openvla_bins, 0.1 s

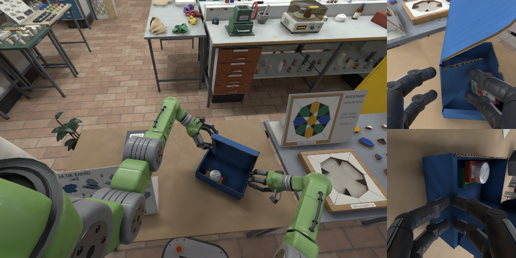R 268 237 776, -62 17 76, -62 -70 -35, 3, tips 18 -9 147, 18 9 146, -18 9 146, -18 -10 146. L 90 60 805, 75 62 22, -44 72 -53, 44, tips 18 31 147, 18 -29 146, -18 -29 146, -18 28 147. Base. Camera 839, 0 -62 -79

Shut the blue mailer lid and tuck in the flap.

128 128 128 128 128 128 0 128 128 128 128 128 128 128 128 128 128 128 128 132 129 127 128 128 128 82 128 128 128 128 128 128 128 128 128 128 127 128 128 128 128
